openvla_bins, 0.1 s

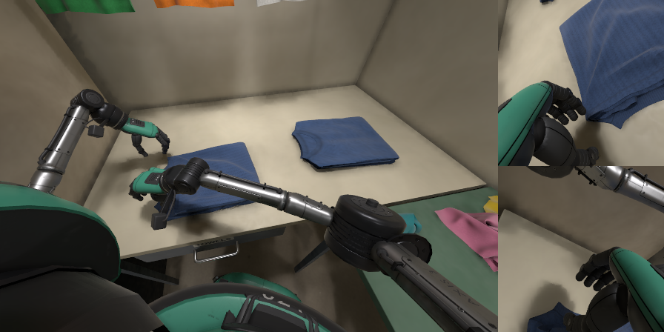R -282 98 484, -32 54 78, -92 -37 -12, 46, tips 15 16 124, 21 78 125, 4 78 125, -13 78 121, -28 80 110. L -347 -52 611, -9 67 74, -92 23 -33, 47, tips 15 -16 124, 21 -78 125, 4 -78 125, -12 -78 121, -27 -80 109. Base. Head 17 46. Camera 1341, -2 -64 -77

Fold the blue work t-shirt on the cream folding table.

135 120 125 126 135 122 124 128 128 128 128 128 128 128 128 128 128 128 128 128 128 128 127 121 123 131 126 119 124 128 128 128 128 128 128 128 128 128 128 128 128 128 128 128 128 128 128 128 128
